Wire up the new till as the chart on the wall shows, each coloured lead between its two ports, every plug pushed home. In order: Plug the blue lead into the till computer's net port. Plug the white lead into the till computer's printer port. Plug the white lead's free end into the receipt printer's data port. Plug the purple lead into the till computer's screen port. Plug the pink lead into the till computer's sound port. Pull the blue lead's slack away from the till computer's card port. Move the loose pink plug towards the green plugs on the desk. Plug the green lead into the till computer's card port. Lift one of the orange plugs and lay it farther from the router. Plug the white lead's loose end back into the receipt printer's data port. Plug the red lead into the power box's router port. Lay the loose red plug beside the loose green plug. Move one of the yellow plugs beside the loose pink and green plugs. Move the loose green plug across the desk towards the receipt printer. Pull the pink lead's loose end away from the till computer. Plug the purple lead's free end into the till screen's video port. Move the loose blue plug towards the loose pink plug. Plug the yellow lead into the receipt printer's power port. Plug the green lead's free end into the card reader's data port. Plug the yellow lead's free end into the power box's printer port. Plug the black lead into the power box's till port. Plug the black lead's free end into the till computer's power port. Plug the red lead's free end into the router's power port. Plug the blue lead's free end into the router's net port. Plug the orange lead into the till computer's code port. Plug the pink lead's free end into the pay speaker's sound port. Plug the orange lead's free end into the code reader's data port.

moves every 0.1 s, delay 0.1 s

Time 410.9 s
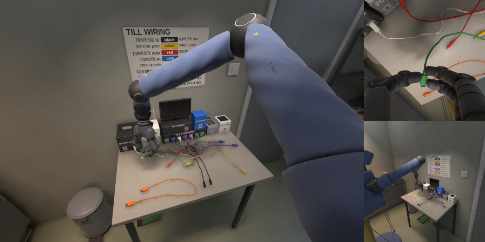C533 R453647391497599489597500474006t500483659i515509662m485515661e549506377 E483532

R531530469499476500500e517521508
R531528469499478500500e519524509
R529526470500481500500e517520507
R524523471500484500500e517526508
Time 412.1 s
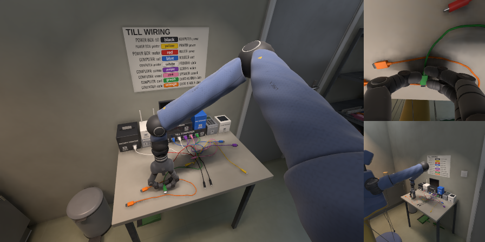C533 R476673364503599488597500525006t500483659i515509662m485515661e561525383 E483532

hold
hold
hold
hold
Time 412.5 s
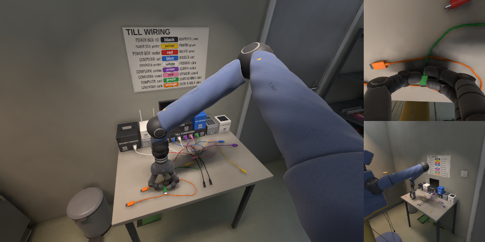C533 R476674364503599488597500525006t500483659i515509662m485515661e561525383 E483532

hold
hold
R499496499
R499492499
R500485501500502500500
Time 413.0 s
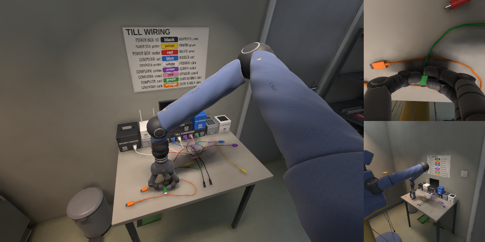C533 R476673364503599488597500525006t500483659i515509662m485515661e561525383 E483532

R500477503500505499500
R501467508500510499500e513481494
R501459513500516499500e518476491
R500453518500521500500
